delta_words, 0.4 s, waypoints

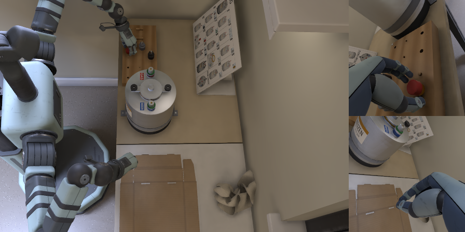R -60 1216 330, 0 100 0, 74 0 68, 0, tips 13 37 104, 14 46 105, 5 37 57, -8 35 50. L -94 1443 971, 0 100 0, -66 0 75, 38, tips 12 -13 105, 20 -64 105, 5 -64 105, -8 -34 55. Base. Camera 2264, 8 91 40, 100 -9 0

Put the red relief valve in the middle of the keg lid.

R right 0 open 1t500502499i500497499m500500500r500500500 L down 5 near 1 cw 1 close 14t500493500i500508500m500508500r500500500 B500500500
